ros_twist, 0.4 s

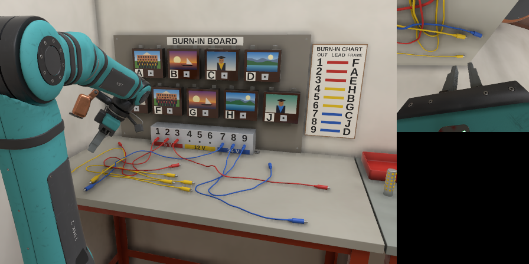R 428 258 918, -36 50 -79, -81 -59 0, 24. Camera -325 -465 1277, 86 41 -30, 43 -90 -1

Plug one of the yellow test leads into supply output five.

twist: {linear: {x: -0.003, y: 0.001, z: -0.032}, angular: {x: 0.03, y: 0.04, z: 0.80}}
gripper: {position: 0.024}
